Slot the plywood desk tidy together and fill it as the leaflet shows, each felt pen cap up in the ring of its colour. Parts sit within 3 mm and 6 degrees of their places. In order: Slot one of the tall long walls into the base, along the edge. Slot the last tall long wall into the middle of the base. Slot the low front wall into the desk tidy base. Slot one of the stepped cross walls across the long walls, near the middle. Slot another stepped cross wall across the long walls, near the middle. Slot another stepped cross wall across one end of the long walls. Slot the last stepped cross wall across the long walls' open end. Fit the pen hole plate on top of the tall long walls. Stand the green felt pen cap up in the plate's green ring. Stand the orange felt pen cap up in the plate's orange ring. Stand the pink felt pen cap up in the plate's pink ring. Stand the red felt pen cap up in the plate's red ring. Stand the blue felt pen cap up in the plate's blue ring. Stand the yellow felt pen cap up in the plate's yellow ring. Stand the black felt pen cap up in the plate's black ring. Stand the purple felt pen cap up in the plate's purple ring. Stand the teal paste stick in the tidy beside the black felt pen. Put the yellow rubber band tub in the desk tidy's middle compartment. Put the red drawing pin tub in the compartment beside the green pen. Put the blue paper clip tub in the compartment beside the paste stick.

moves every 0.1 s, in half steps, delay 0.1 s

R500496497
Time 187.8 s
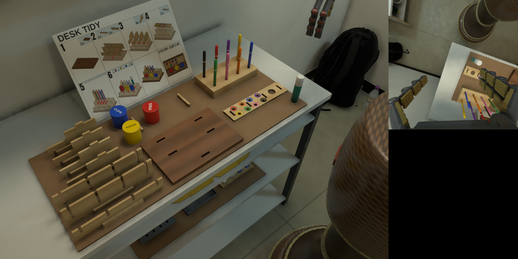C547 R598646495500600499449499414132e618501426

B501504500
B505515500
R499496494 B509529500
B513541501
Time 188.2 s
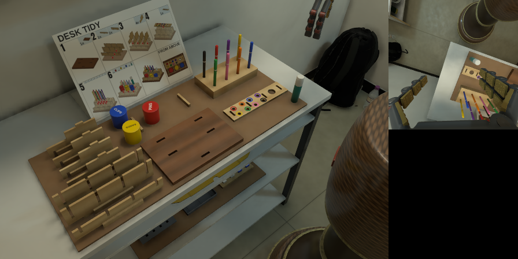C547 R596647493500600499449499414132e615501424

B515550501
B517555501
B517555501
B516551501
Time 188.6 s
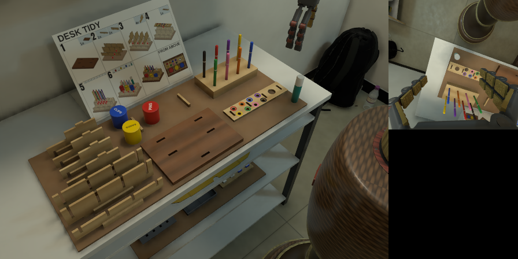C547 R577646476500600499450500414132e599501410

B514544501
B510532501
B505518500
hold
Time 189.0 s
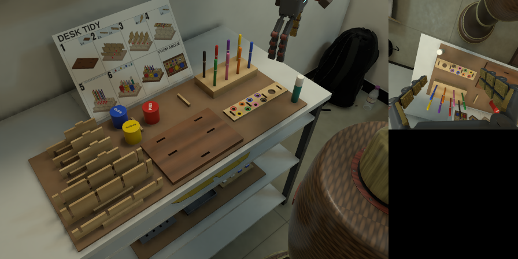C547 R564646464501600500450500414132e585501397

hold
hold
hold
hold
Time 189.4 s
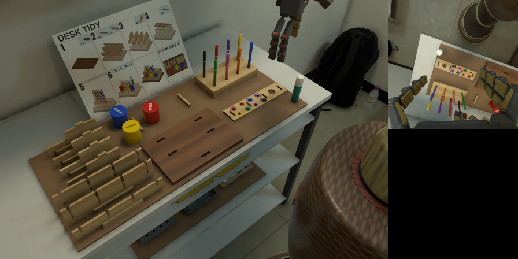C547 R565647465500600499450499414132e584501396

hold
hold
hold
hold
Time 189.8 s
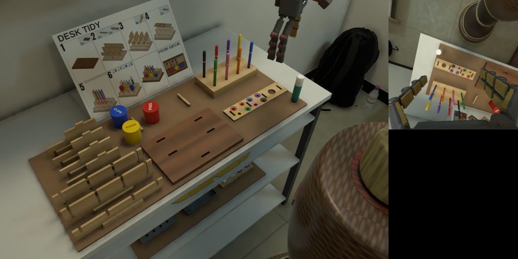C547 R564646464500600499450499414132e584501396

hold
R489498488500506500500
R472502477500512500460
R448508463500522500460
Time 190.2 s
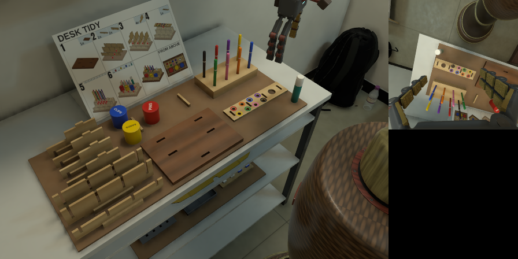C547 R563647463500600499447499415132e584501396

R427512451500530500460
R415516443502536501500
R411518438500538503460
R411518435499538502460
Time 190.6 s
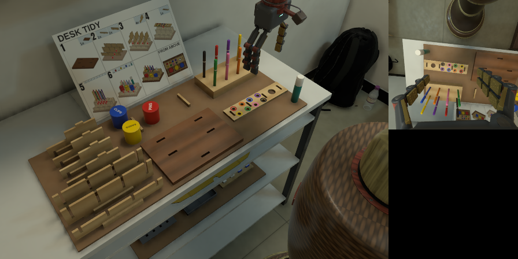C547 R547650453501600500428500430118e577501392

R410516437499538502460
R410516437500538503460
R411516438500538503460
R410518437499538504460
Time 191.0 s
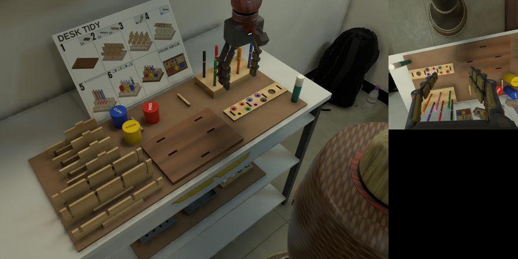C547 R527654440501600500411501454082e567502388

R408518438497538503460
R408516438497538503462
R410516440500540503500
R410516440500540503500
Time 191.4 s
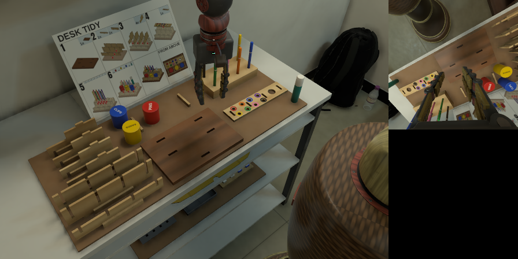C547 R508659427501600500402501481045e555506385

R410518437497538503500
R408516438497538503500
R410518440500540503500
R410516439500540503500
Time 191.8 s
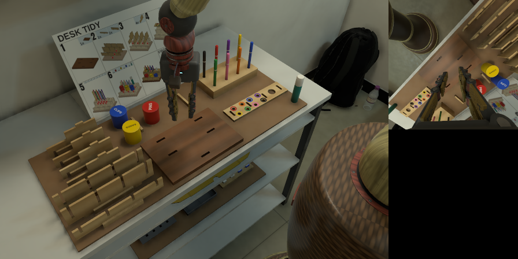C547 R488663414501600500401501511030e543510380

R413516439499540502500
R412516441497538503500
R412518441499538504500
R412516441500540503500
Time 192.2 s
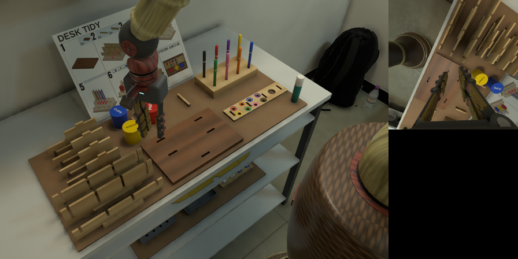C547 R468667401501600500408501539030e531517374

R412516441499540502500
R412518441497538503500
R413518442497538503500
R422514450499534502500
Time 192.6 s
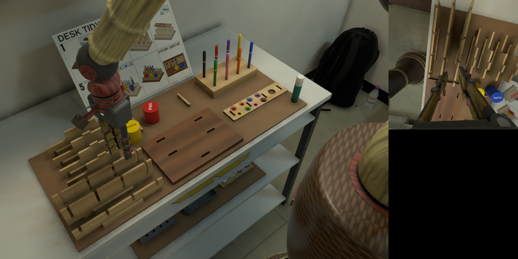C547 R449672388501600500423501564030e519525368

R436512458500530503500
R457510470500520503500
R475508483500512503500
hold
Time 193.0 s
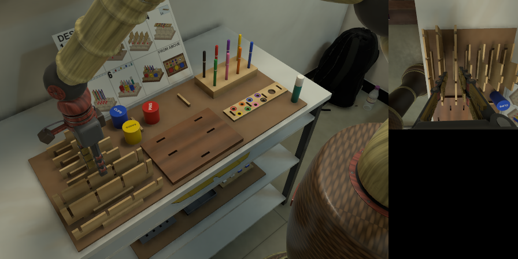C547 R436675379501600501437500578030e511533363

R500498500
R503496500499500502500
hold
hold
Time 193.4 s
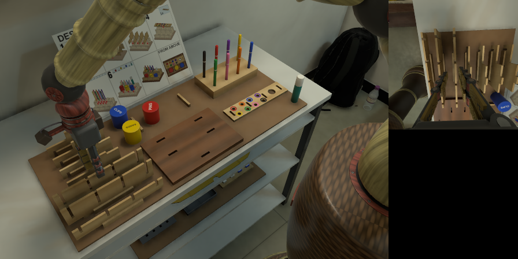C547 R435676379500600500438500579030e510534362

hold
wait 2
R506492502
hold
hold
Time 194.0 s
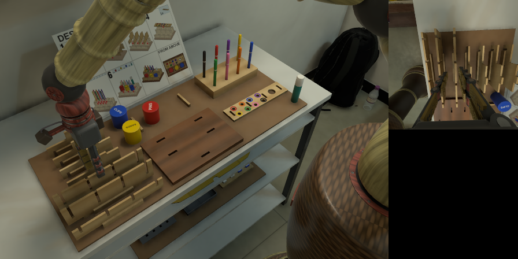C547 R435675379500600500438500579030e511534363

hold
hold
R502510510
R503528515
R504546514
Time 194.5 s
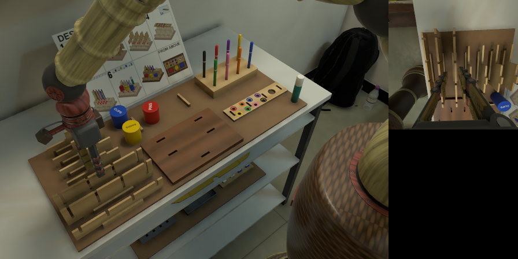C547 R435676380500600500438500579030e510534363

R502552510
R505542504
R503524500
R503508500
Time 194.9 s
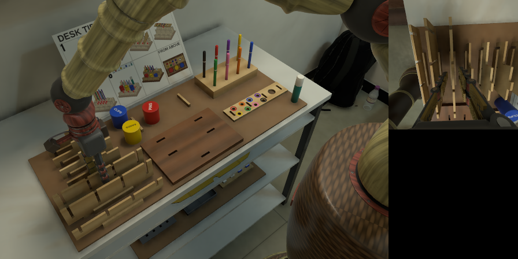C547 R436687382501600500438500579030e507541365

hold
hold
R503496500500500500470
hold
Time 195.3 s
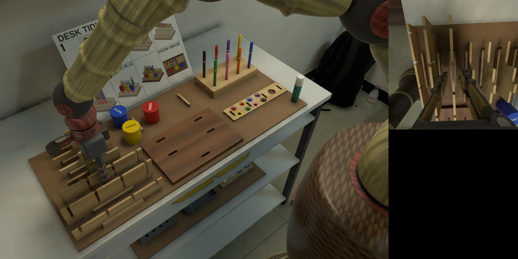C547 R436688381500600500438500579030e506542365

hold
hold
hold
hold
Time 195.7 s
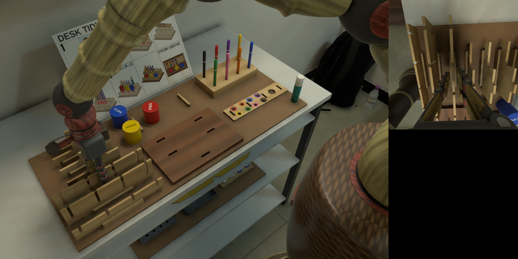C547 R436688381500600500438500579014e506542365

hold
hold
hold
hold
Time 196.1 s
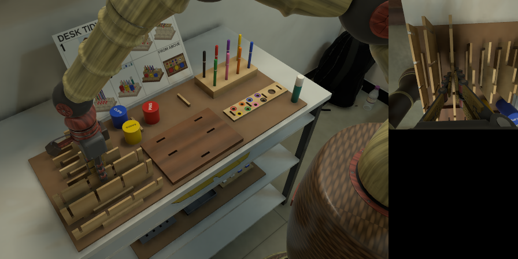C547 R436689381500600500438500579005e506542365

hold
hold
R503482503
R503466503
R505444504499500502500
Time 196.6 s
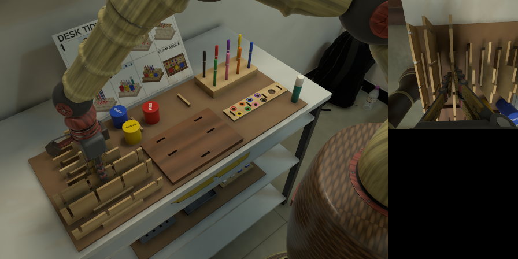C547 R436688381500600500438500579005e507542365

R511432509
R525440526498500499500
R543458543495500496500
R557474560493500496500
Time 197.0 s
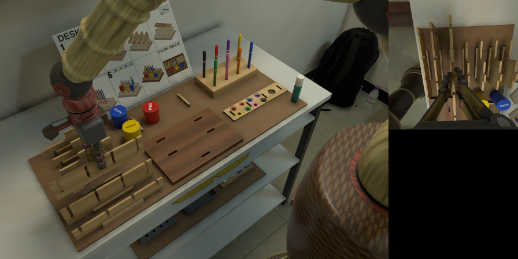C547 R438676384500600500438500579005e512533366

R564480573494500498500
R572484577494500498500
R573482575494500498500
R573480575494498498500
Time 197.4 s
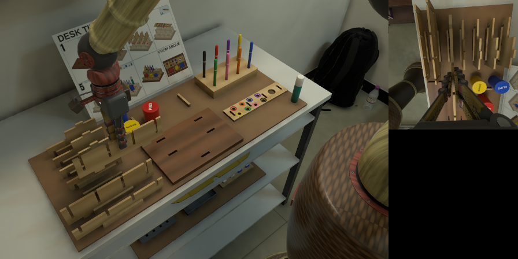C547 R451672398501600494438505579005e519528375

R573482575495498496500
R572486577495500496500
R573490575494500495500
R571500574494500498500
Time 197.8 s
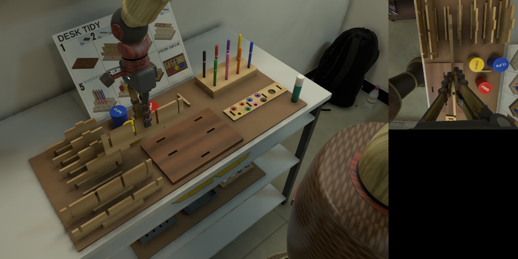C547 R466669415503599490438509578005e528524385

R569510574494500498500
R562516563495500496500
R549516550497500497500
R535512533
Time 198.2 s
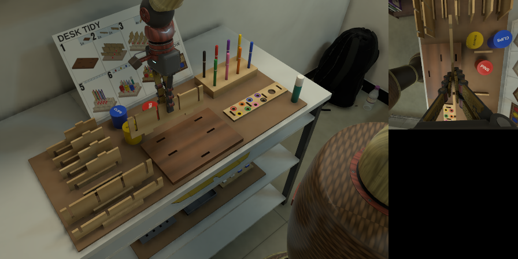C547 R480671430504599485438515577005e534526396

R520504519
R509498508
hold
hold
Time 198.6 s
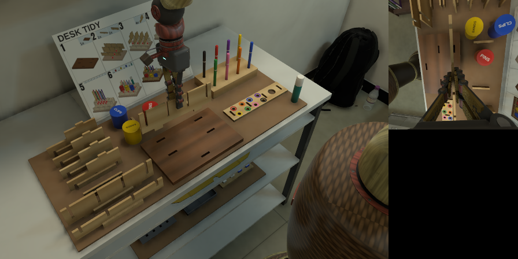C547 R485673436505599484438515577005e536527399

R501496498
hold
hold
R503496497498500499500
hold
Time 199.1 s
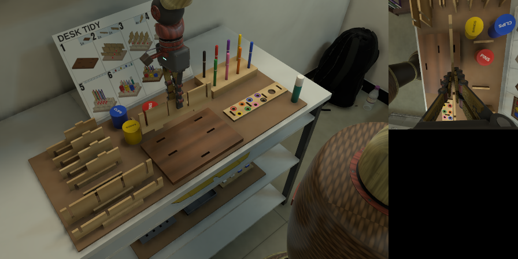C547 R485673436505599484438515577005e536527399

hold
hold
hold
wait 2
R501524496
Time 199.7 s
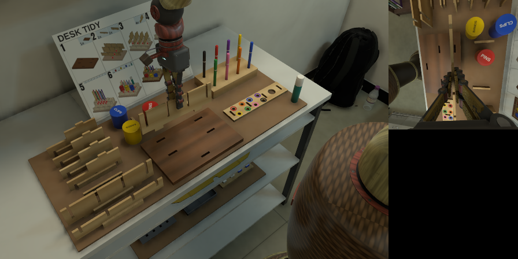C547 R485673435506599484438516577005e535527399

R501548493
R502550494500498500500
R501530498
R503516500502500501500
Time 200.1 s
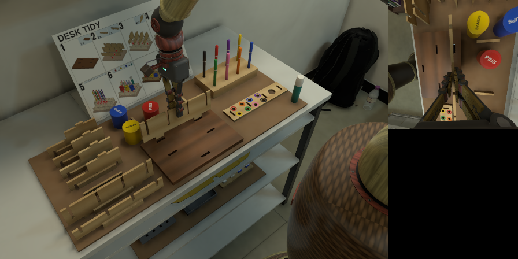C547 R485682435506598484438517577005e533532401

R503508500
R500504500
R497500503
R495500506499498502500
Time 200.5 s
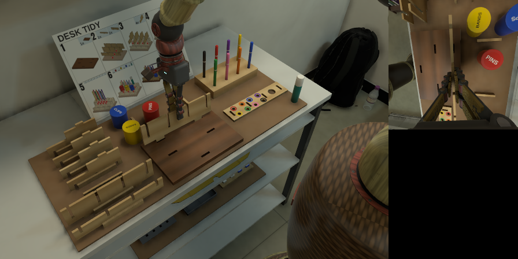C547 R485684435506599484438516577005e532534402

R496500507
R503500505
R509500505503496503500
R512502504
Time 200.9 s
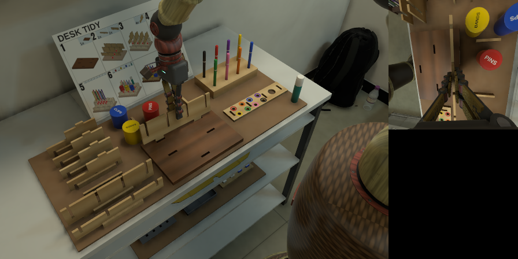C547 R485684436507598483438517577005e531536403

R509502502503498500500
R501500498504498498500
R497502495507498495500
R495502493
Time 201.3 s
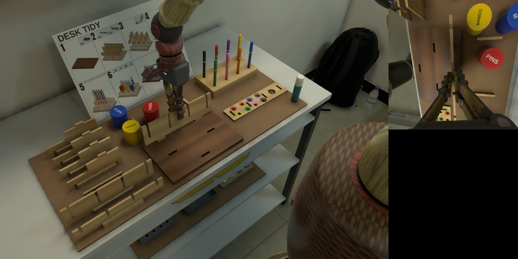C547 R485685436508599486438516576005e531535402

R494500495501500498500
R497502497503504500500
R497502500504508501500
R503504497509504505500
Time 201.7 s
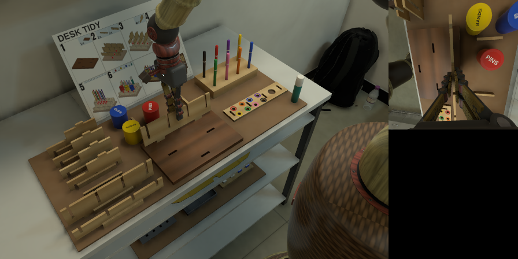C547 R485685436509599487439516578005e530536401

R508502491514500509500
R510504488517500514500
R510506488514498514500
R508502491
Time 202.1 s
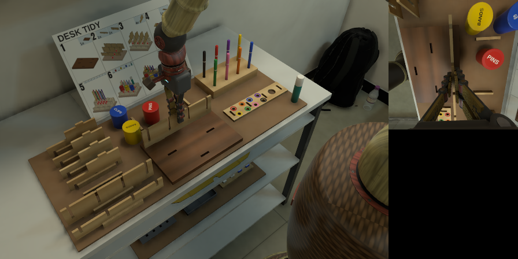C547 R486687434502600498438503579005e531533398

R504502495502500501500
hold
hold
R503502497500500500524
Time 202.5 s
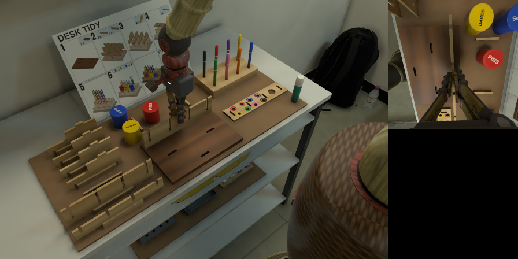C547 R486687433500600500438500579005e532531397

hold
hold
hold
hold
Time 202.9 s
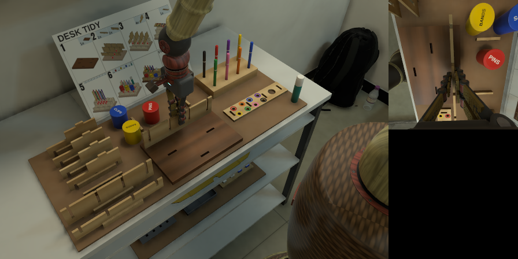C547 R486688433500600500438500579012e532531396

hold
hold
hold
hold
hold
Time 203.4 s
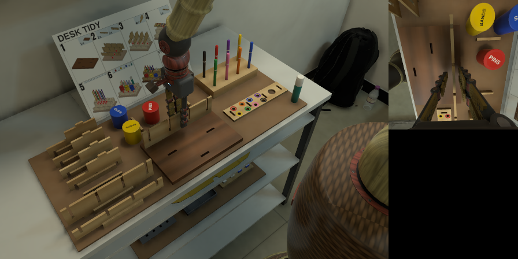C547 R486688433500600500438500579030e532531396

hold
R503484500
R501468498
R498450493
R493442484
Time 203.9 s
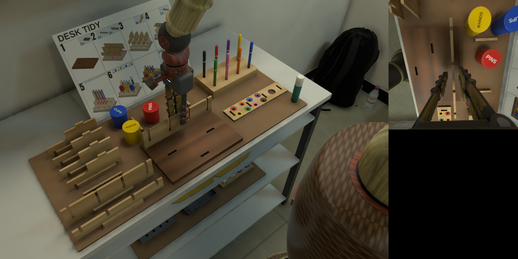C547 R486684433500600500438500579030e533529396

R475448464
R460464442
R450480425
R445486419
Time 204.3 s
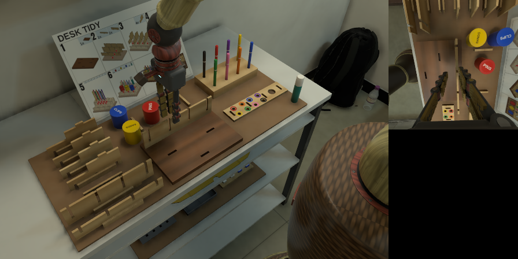C547 R480675424500600500438500579030e534523389

R445492416
R445496416
R445498416
R445500416
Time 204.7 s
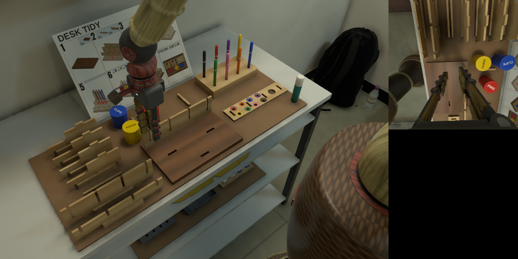C547 R467674406501600501438500579030e528523378

R445500419
R446502417
R446502417
R446502420
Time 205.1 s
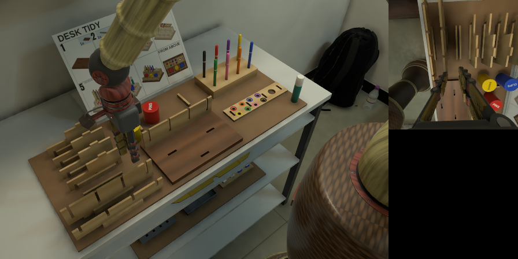C547 R455675387501600501438500579030e521525368

R455502432
R463500444
R478498461
R488496477
